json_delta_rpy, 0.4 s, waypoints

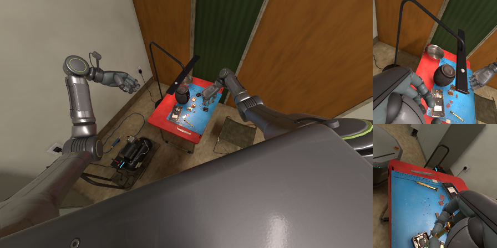R 656 -390 63, 1 0 -100, -9 100 0, 0, tips 21 43 128, 23 65 129, 8 54 74, -12 52 66, -26 50 60. L 662 50 340, -54 -60 -59, -84 38 38, 10, tips 21 -36 128, 21 -76 130, 7 -52 88, -12 -48 79, -25 -47 71. Camera 121 -24 804, 49 -17 -85, -33 -94 0

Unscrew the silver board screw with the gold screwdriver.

{"right": {"position": {"x": -1.1, "y": -1.4, "z": 12.6}, "rotation": {"roll": -0.1, "pitch": 0.1, "yaw": -21.9}, "thumb": {"thumb_x": 2.0, "thumb_y": 4.0, "thumb_z": -2.0}, "index": {"index_x": 0.0, "index_y": -4.0, "index_z": -2.0}, "middle": {"middle_x": 0.0, "middle_y": -0.7, "middle_z": 0.7}, "ring": {"ring_x": 0.5, "ring_y": -0.3, "ring_z": 0.2}, "little": {"little_x": 0.5, "little_y": 0.0, "little_z": 0.0}}, "left": {"position": {"x": -0.2, "y": 0.2, "z": 0.2}, "thumb": {"thumb_x": -0.1, "thumb_y": 0.1, "thumb_z": 0.0}, "index": {"index_x": 0.2, "index_y": 0.1, "index_z": -0.5}, "middle": {"middle_x": -0.2, "middle_y": -0.4, "middle_z": 0.2}, "ring": {"ring_x": -0.1, "ring_y": 0.0, "ring_z": -0.1}, "little": {"little_x": 0.4, "little_y": 0.0, "little_z": 0.0}}}
